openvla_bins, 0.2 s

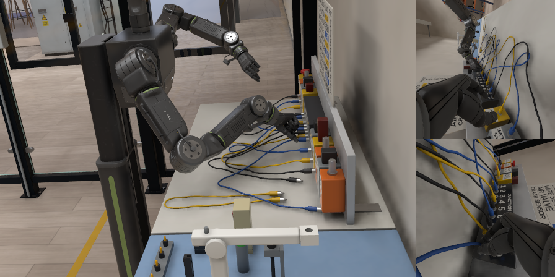R 298 -1 1668, 64 77 1, 47 -40 78, 0, tips 9 28 106, 14 41 105, 6 37 53, -8 36 47, -19 35 43. L 204 -248 2012, 71 68 18, 12 -36 93, 19, tips 13 -18 105, 13 -61 105, 6 -37 62, -8 -33 55, -18 -33 50. Base. Camera 721, -10 -92 -38

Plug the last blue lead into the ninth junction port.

129 128 128 127 120 125 0 127 130 128 128 128 128 128 128 128 128 128 128 128 128 128 128 128 128 128 128 128 59 128 128 128 128 128 128 128 128 128 128 128 128 128 128 128 128 128 128
